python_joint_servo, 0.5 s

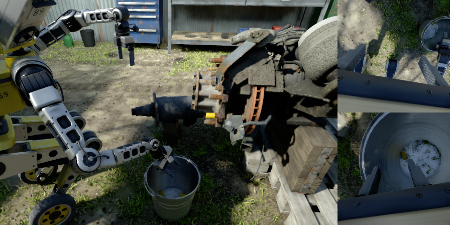R joints 5 42 -17 79 20 -52 87, 456 -461 293, 45 -27 -85, -86 -37 -34, 55. L joints 115 -5 -95 58 -65 97 -117, 461 -68 742, 0 0 -100, 0 -100 0, 110. Torso joints 26. Camera 5 -991 1096, 51 65 -56, 78 -62 0
right.servo_j([0.085, 0.734, -0.298, 1.384, 0.352, -0.900, 1.519])
right.gripper.move(0.055)
left.servo_j([2.016, -0.080, -1.661, 1.018, -1.127, 1.698, -2.034])
left.gripper.move(0.110)
torso.move(0.026)

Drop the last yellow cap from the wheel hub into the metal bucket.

right.servo_j([-0.107, 0.729, -0.110, 1.629, 0.186, -0.772, 1.773])
